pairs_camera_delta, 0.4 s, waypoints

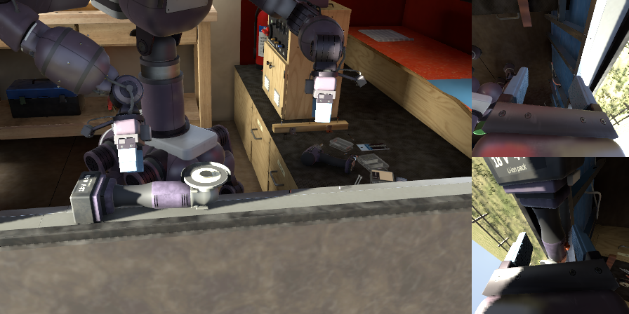R -238 23 1009, 9 99 -5, -6 5 100, 70. L 228 -112 1177, -3 97 25, -6 25 -97, 72. Camera 883, 1 -88 -47

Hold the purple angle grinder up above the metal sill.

R: position x=+6 y=+70 z=-3 rotation rx=-1.1 ry=+0.4 rz=+1.3 | L: position x=+0 y=+0 z=+0
